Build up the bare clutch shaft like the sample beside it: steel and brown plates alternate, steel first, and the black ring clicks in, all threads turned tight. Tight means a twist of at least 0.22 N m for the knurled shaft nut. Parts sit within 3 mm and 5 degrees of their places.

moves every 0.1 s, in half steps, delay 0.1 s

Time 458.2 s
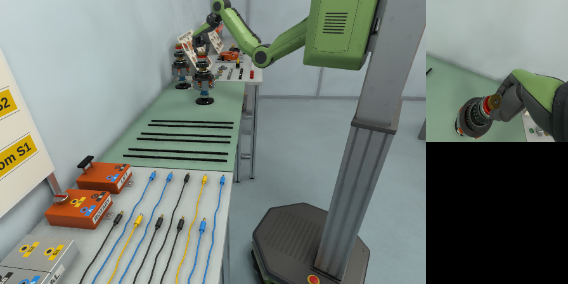C531 R482564568500600500411500545020t513523625i515569626m506545570r490542562e551563529

Rt499496500i501504500
Rt492499500i508502500
Rt484503500i515496500
R500500500t482508500i518492500
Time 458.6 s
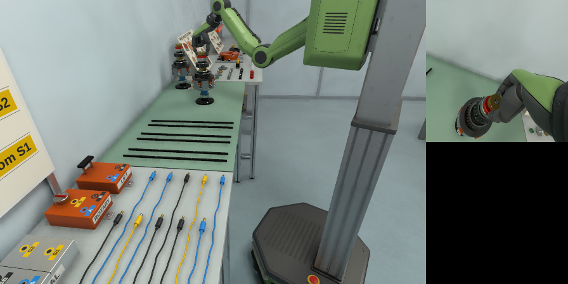C531 R482564568500600500411500545025t513519625i517573626m506545570r490542562e551563529

Rt487510499i512491499
Rt497510499i504491499
Rt505511499i496490498
Rt508511500i493489498
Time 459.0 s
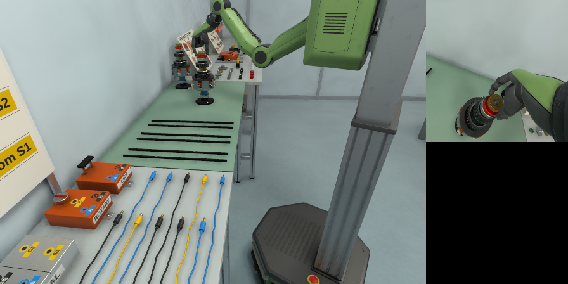C531 R482564568500600500411500545012t495528624i534564625m506545570r490542562e551563529

Rt509506500i494492498
Ri494493498
Rt510505500i493494498
Rt511505500i492494498
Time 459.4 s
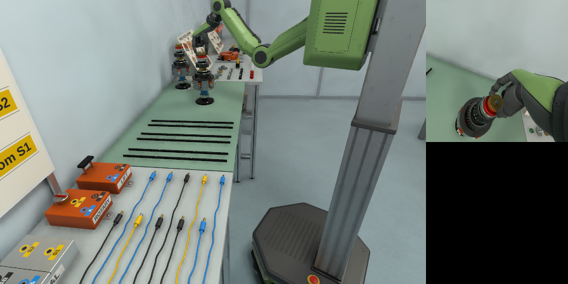C531 R482564568500600500411500545009t498530624i531563626m506545570r490542562e551563529

Rt513505499i492494497
Rt514506498i492494497
Rt514507498i492493497
Rt513509498i493492498
